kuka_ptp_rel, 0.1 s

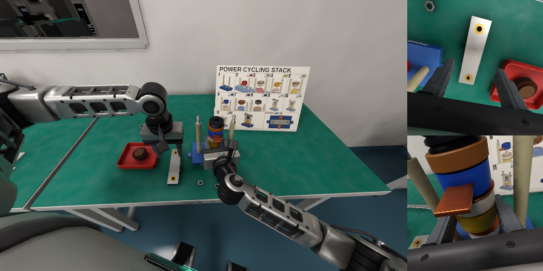R joints 33 15 -77 105 -37 -56 -105, 460 90 109, 89 43 -17, 44 -90 -1, 53. L joints 78 61 -86 126 81 -88 86, 349 220 114, 1 0 -100, -35 94 0, 62. Torso joints 415. Base. Head 17 46. Camera 118 24 489, 66 21 -72, 30 -95 0

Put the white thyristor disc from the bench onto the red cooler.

R: PTP_REL {A1 -0.07, A2 -0.29, A3 0.00, A4 -1.08, A5 -0.48, A6 0.65, A7 0.60}
R: GRIP(43.3)
